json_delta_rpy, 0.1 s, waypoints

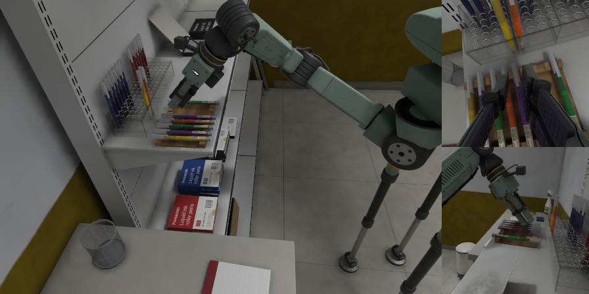R 815 -132 298, 61 -19 -77, -48 -86 -17, 17. Base. Camera 786 532 728, -8 -73 -68, -98 17 -7

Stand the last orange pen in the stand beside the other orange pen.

{"arm": {"position": {"x": -11.4, "y": -6.5, "z": -3.4}, "rotation": {"roll": 13.7, "pitch": 8.3, "yaw": 10.3}}, "base": {"forward": 0.5, "left": 0.0, "turn_left": 0.0}}
